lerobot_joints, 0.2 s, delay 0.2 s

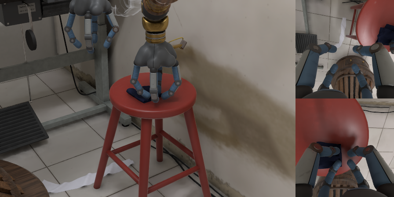R joints 17 60 -107 66 65 -67 -168, 684 -40 470, 0 -5 -100, -68 -73 4, 38, tips 0 -33 175, 24 0 173, 0 24 173, -28 0 174. L joints -63 53 101 103 -51 -89 100, 599 212 583, 0 0 -100, 81 -58 0, 73, tips 0 46 179, 46 0 179, 0 -46 179, -46 0 179. Torso joints 201. Camera -5 -967 1078, 51 72 -47, 82 -57 1
{"right_j1.pos": 17.4, "right_j2.pos": 60.3, "right_j3.pos": -106.8, "right_j4.pos": 66.4, "right_j5.pos": 64.9, "right_j6.pos": -67.0, "right_j7.pos": -167.7, "right_grip.pos": 19, "right_thumb_x.pos": 0.0, "right_thumb_y.pos": -33.5, "right_thumb_z.pos": 175.3, "right_index_x.pos": 24.0, "right_index_y.pos": 0.1, "right_index_z.pos": 173.4, "right_middle_x.pos": 0.2, "right_middle_y.pos": 23.9, "right_middle_z.pos": 173.3, "right_ring_x.pos": -28.3, "right_ring_y.pos": -0.3, "right_ring_z.pos": 173.8, "left_j1.pos": -63.0, "left_j2.pos": 52.6, "left_j3.pos": 101.3, "left_j4.pos": 102.9, "left_j5.pos": -51.0, "left_j6.pos": -88.6, "left_j7.pos": 100.2, "left_grip.pos": 37, "left_thumb_x.pos": 0.0, "left_thumb_y.pos": 46.1, "left_thumb_z.pos": 179.1, "left_index_x.pos": 45.9, "left_index_y.pos": 0.0, "left_index_z.pos": 178.9, "left_middle_x.pos": -0.3, "left_middle_y.pos": -46.2, "left_middle_z.pos": 178.8, "left_ring_x.pos": -46.4, "left_ring_y.pos": 0.2, "left_ring_z.pos": 179.0, "t1.pos": 201.3}

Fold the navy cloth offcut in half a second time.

{"right_j1.pos": 18.4, "right_j2.pos": 62.0, "right_j3.pos": -107.2, "right_j4.pos": 69.3, "right_j5.pos": 65.7, "right_j6.pos": -68.2, "right_j7.pos": -166.3, "right_grip.pos": 24, "right_thumb_x.pos": 0.0, "right_thumb_y.pos": -37.5, "right_thumb_z.pos": 178.6, "right_index_x.pos": 34.7, "right_index_y.pos": 0.1, "right_index_z.pos": 178.0, "right_middle_x.pos": 0.2, "right_middle_y.pos": 34.9, "right_middle_z.pos": 177.9, "right_ring_x.pos": -36.6, "right_ring_y.pos": -0.3, "right_ring_z.pos": 178.6, "left_j1.pos": -63.0, "left_j2.pos": 52.5, "left_j3.pos": 101.4, "left_j4.pos": 102.8, "left_j5.pos": -50.9, "left_j6.pos": -88.5, "left_j7.pos": 100.2, "left_grip.pos": 37, "left_thumb_x.pos": 0.0, "left_thumb_y.pos": 46.0, "left_thumb_z.pos": 179.0, "left_index_x.pos": 46.3, "left_index_y.pos": 0.0, "left_index_z.pos": 178.8, "left_middle_x.pos": -0.3, "left_middle_y.pos": -46.7, "left_middle_z.pos": 178.9, "left_ring_x.pos": -46.7, "left_ring_y.pos": 0.2, "left_ring_z.pos": 179.1, "t1.pos": 202.5}
